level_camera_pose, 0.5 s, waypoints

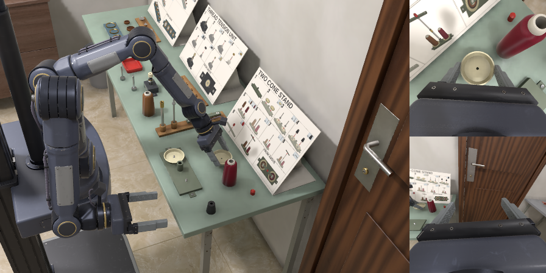R -87 941 752, 96 11 26, 28 -24 -93, 110. L 108 1257 1270, 49 85 -21, -40 0 -92, 78. Base. Camera 1302, 2 67 74, 100 -4 0
R478735438596511526528476407110 L527814568549585479460500408078 B500500500

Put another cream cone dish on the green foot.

L498804560545585471446500416072
